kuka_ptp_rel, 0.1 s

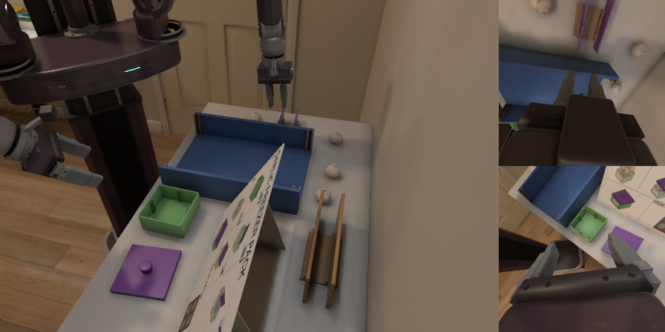R joints 12 45 0 129 69 45 11, 355 -103 245, -4 68 -73, 100 1 -4, 94. L joints 59 27 42 105 92 4 -14, 235 456 155, 11 6 -99, 68 73 12, 30. Torso joints 852. Base. Camera 1029 -83 751, -65 36 -67, 49 87 -2

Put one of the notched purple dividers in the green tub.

R: PTP_REL {A1 0.04, A2 0.03, A3 -0.01, A4 -0.04, A5 -0.05, A6 0.02, A7 0.02}
L: PTP_REL {A1 -0.49, A2 3.28, A3 1.00, A4 -3.87, A5 -0.11, A6 -4.30, A7 0.57}
